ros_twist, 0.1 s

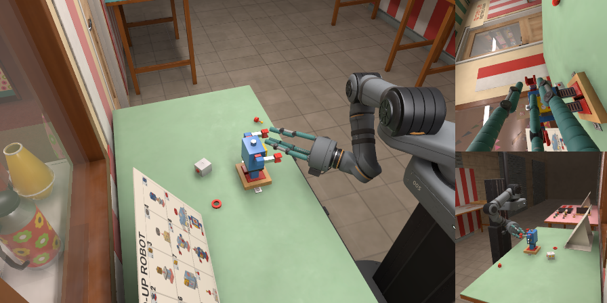R 352 -411 134, 73 -68 1, -33 -36 -87, 38. Base. Camera 696 330 881, -18 -69 -71, -96 28 -3

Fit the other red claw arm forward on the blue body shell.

twist: {linear: {x: -0.034, y: 0.035, z: 0.000}, angular: {x: 0.00, y: 0.00, z: 0.00}}
gripper: {position: 0.039}
cmd_vel: {linear: {x: 0.000, y: 0.000}, angular: {z: 0.00}}
